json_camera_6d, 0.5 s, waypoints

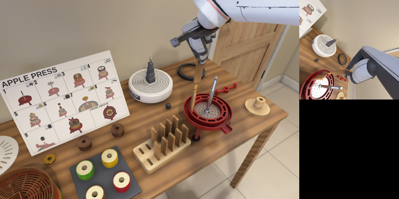R 179 -147 733, 35 57 74, -30 -68 67, 0, tips 21 54 176, 23 77 178, 9 64 89, -14 60 80, -31 60 72. Base. Camera 711, 0 -72 -69
{"arm": {"position": [0.179, -0.147, 0.733], "rotation": [-0.889, 0.453, 0.071, -0.296, -0.685, 0.666], "gripper": 0.000, "thumb": [0.021, 0.054, 0.176], "index": [0.023, 0.077, 0.178], "middle": [0.009, 0.064, 0.089], "ring": [-0.014, 0.060, 0.080], "little": [-0.031, 0.060, 0.072]}, "base": [0.000, 0.000, 0.000]}

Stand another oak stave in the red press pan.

{"arm": {"position": [0.206, -0.121, 0.792], "rotation": [-0.847, 0.532, -0.018, -0.432, -0.668, 0.605], "gripper": 0.001, "thumb": [0.023, 0.070, 0.171], "index": [0.026, 0.060, 0.172], "middle": [0.009, 0.064, 0.089], "ring": [-0.015, 0.060, 0.080], "little": [-0.031, 0.060, 0.072]}, "base": [0.000, 0.000, 0.000]}
